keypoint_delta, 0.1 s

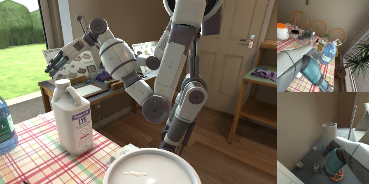R -336 470 1769, -51 80 33, 53 -1 85, 25, tips 21 26 153, 22 90 155, 8 54 93. L -368 225 842, -69 67 27, 21 -17 96, 119, tips 21 14 152, 30 -130 154, 6 -130 154. Base. Camera 1304, 0 40 92, 100 -1 0

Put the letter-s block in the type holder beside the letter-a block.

R495517497504500505500500497t500499499i500499500m500500500 L501500500499499500499499500t500500500i500500500m500500500 B500500500
